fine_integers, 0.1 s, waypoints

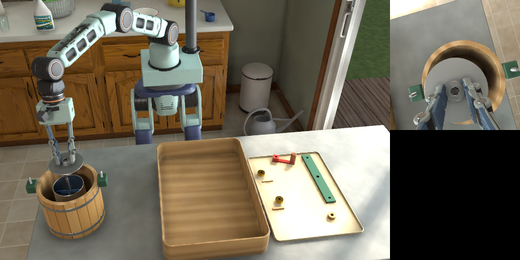R 663 -358 278, 26 1 -97, 0 -100 -1, 28. Base. Camera 1631 -83 1092, -79 11 -61, 14 99 0
66314,-35784,27753,-31038,-42,-4043,2839,0,0,0

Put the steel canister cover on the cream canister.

66444,-36929,27867,-31134,26,-4195,0,0,-13,0
